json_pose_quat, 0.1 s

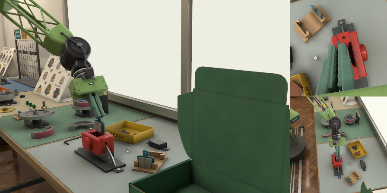R 1017 -67 134, 45 -42 -79, -68 -73 0, 3. Base. Camera 1286 -922 395, -15 97 -21, 99 15 -2
{"arm": {"position": [1.017, -0.067, 0.134], "rotation": [0.119, 0.881, -0.344, 0.302], "gripper": 0.003}, "base": [0.000, 0.000, 0.000]}

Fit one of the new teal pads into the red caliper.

{"arm": {"position": [1.016, -0.066, 0.128], "rotation": [0.123, 0.880, -0.345, 0.303], "gripper": 0.000}}
